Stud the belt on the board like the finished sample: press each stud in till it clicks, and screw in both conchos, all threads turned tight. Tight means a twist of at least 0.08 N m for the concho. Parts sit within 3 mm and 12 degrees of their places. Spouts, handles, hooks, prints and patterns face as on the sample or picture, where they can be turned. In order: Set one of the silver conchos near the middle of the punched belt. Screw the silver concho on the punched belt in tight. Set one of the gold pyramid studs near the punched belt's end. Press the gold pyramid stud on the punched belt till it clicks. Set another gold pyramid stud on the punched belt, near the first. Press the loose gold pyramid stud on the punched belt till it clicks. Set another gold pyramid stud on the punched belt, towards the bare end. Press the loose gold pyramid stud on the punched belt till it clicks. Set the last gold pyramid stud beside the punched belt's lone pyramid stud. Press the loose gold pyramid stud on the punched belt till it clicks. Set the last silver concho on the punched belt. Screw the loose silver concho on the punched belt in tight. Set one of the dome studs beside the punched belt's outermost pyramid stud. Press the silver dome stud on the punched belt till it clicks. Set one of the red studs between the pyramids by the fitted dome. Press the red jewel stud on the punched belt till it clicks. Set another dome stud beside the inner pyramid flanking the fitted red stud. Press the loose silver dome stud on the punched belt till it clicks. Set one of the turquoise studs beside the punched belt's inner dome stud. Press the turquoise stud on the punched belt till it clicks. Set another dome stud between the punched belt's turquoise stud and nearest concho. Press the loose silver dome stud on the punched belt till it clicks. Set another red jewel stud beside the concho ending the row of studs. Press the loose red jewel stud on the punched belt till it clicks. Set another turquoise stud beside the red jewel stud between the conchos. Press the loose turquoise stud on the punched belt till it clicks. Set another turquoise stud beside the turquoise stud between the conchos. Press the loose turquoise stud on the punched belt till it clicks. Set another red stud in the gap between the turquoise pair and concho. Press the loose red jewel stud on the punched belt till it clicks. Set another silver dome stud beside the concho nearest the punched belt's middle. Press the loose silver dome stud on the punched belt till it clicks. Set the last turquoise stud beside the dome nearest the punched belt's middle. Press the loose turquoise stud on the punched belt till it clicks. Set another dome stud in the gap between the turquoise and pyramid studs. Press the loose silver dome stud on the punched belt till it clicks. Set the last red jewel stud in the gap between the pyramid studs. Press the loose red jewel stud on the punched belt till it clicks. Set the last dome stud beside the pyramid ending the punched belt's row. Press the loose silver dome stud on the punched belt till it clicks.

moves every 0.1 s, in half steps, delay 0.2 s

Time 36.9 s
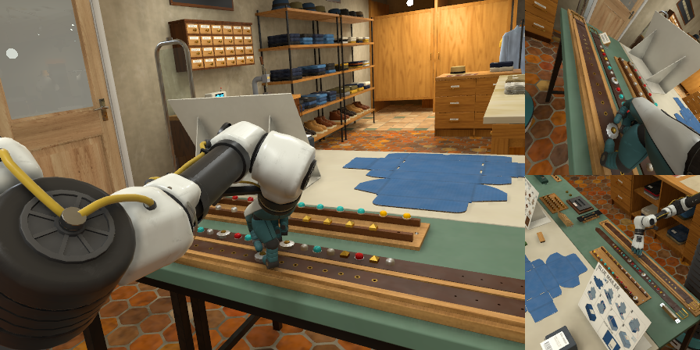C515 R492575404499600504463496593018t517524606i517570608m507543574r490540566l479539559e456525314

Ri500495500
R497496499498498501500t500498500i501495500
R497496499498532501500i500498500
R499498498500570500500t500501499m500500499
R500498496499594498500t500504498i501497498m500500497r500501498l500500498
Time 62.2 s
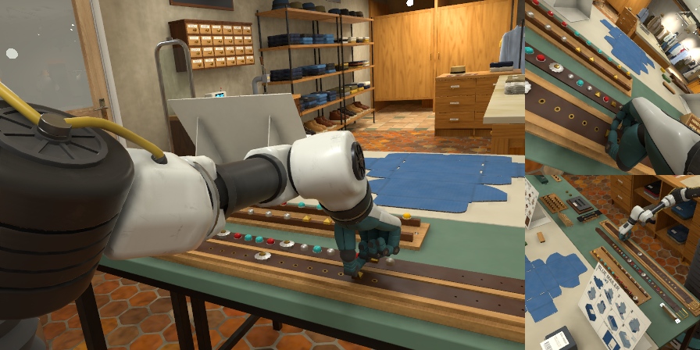C515 R528572383500600499560501580000t517537606i519555607m506544572r490541564l479539558e463510303

R543486595499494498500
R546494598499494498500
R548502597500494500500
R546506593500494500500
R540508585499494498500
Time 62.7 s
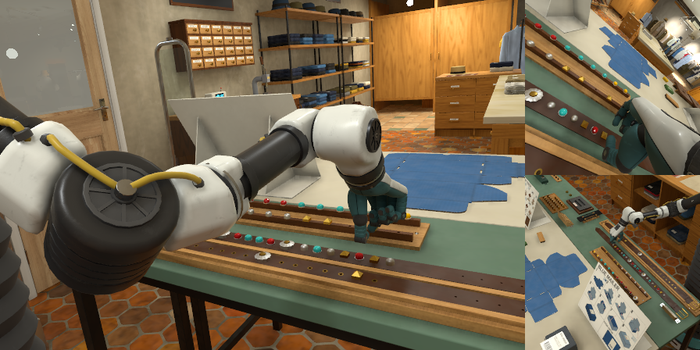C515 R538568403500600500556501583009t517530606i518564608m506544574r490541566l478539559e463524332

R533508569501494497500
R519504540
hold
hold
hold
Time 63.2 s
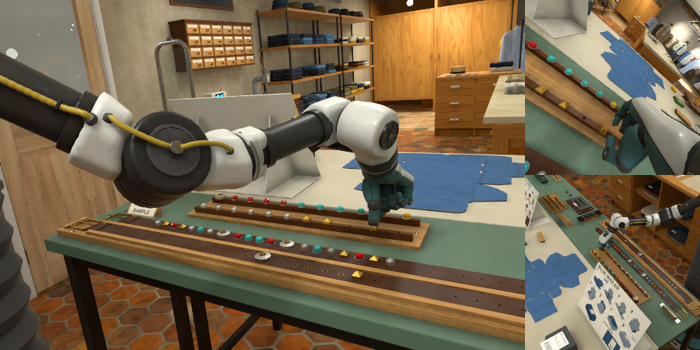C515 R547571422499600500552501586009t517530606i518564608m506544574r490541566l478539559e466518362

hold
hold
hold
hold
hold
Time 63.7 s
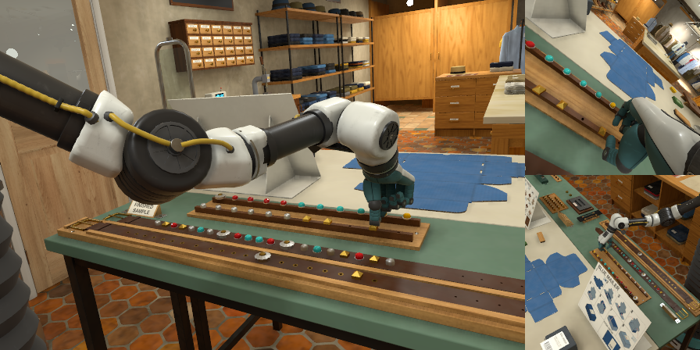C515 R547571422500600500552500585009t517530606i518564608m506544574r490541566l478539559e466518362

R485502505
R477508511
R478514510
R488512503
R496510497
R497506499t500505500i500495500
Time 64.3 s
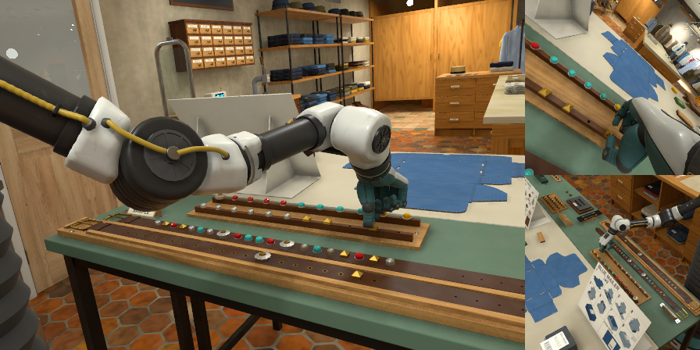C515 R544573423500600500552500585009t517530606i518564608m506544574r490541566l478539559e464520362

R497502499
Ri500495500
Rt500498500i500495500
Rt500497500i500495500
Ri500495500
